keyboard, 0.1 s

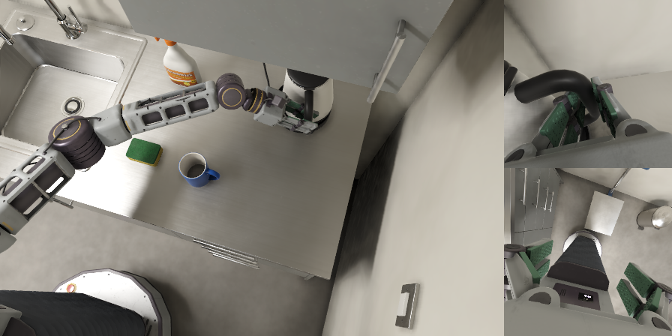R -429 712 -245, 0 100 0, -29 0 -96, 112. L 100 979 461, 87 47 -16, -16 -4 -99, 23. Camera 2035, -5 95 32, 100 5 0

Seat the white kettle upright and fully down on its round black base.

L> a2 w1 e1 x23
